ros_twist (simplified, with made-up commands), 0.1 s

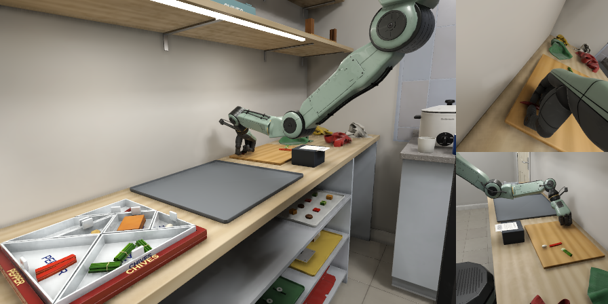R 801 -256 11, 24 1 -97, 4 -100 0, 0, tips 22 41 128, 25 67 131, 8 52 89, -13 48 79. Base. Camera -56 850 333, 64 -74 -21, -76 -64 -4

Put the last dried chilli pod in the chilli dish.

twist: {linear: {x: 0.000, y: 0.000, z: 0.000}, angular: {x: 0.00, y: 0.00, z: 0.00}}
gripper: {position: 0.000}
thumb: {thumb_x: 0.000, thumb_y: 0.000, thumb_z: 0.000}
index: {index_x: 0.000, index_y: 0.000, index_z: 0.000}
middle: {middle_x: 0.000, middle_y: 0.000, middle_z: 0.000}
ring: {ring_x: 0.000, ring_y: 0.000, ring_z: 0.000}
cmd_vel: {linear: {x: 0.000, y: 0.000}, angular: {z: 0.00}}
